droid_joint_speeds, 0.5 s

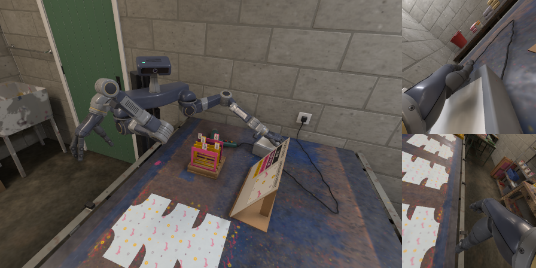R joints -8 107 37 86 -97 -109 -2, 388 -441 342, 14 6 -99, 12 -99 -5, 96, tips 15 -12 123, 21 106 124, 4 106 125, -13 107 122, -28 104 102. L joints 72 95 -105 75 45 -32 57, 620 549 64, 31 26 -91, -86 -33 -39, 0, tips 60 -94 83, 26 -84 123, 5 -86 131, -15 -93 124, -36 -73 107. Torso joints 449. Base. Camera 1090 -544 790, -64 57 -51, 64 77 5

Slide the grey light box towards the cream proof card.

[0.00, 0.00, 0.01, -0.02, 0.01, 0.00, 0.02, 0.00, 0.000, 0.000, 0.000, 0.000, 0.000, 0.000, 0.000, 0.000, 0.000, 0.000, 0.000, 0.000, 0.000, 0.000, 0.000, -0.09, 0.15, 0.00, -0.10, 0.27, 0.00, -0.19, 0.84, 0.014, 0.010, 0.004, 0.010, -0.077, -0.019, -0.001, -0.099, -0.020, -0.010, -0.088, -0.019, -0.015, -0.062, -0.016, -0.001, -0.001, 0.000, 0.001]
